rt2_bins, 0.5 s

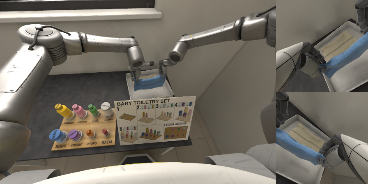R 654 -219 182, -20 -3 -98, 97 12 -20, 3, tips 18 44 132, 25 63 135, 7 63 135, -11 59 131. L 632 -33 181, -19 -2 -98, -97 -12 20, 5, tips 18 -44 132, 24 -64 134, 7 -66 135, -11 -60 131. Base. Head -4 52. Camera 133 -7 691, 61 -4 -79, -7 -100 0

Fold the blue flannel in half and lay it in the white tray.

0 109 119 111 128 135 132 255 128 128 128 128 128 128 128 128 128 128 128 128 106 119 111 127 136 132 255 128 128 128 128 128 128 128 128 128 128 128 128 128 128 128 128 128
